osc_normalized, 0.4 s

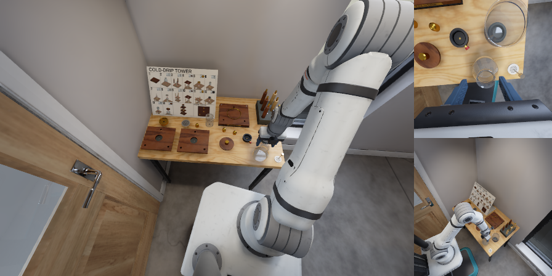R 450 -10 135, 2 0 -100, 19 -98 0, 66. Camera -11 168 844, 50 14 -85, 27 -96 0

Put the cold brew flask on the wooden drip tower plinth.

[-0.011, -0.014, -0.009, 0.000, 0.000, 0.000, -0.20]
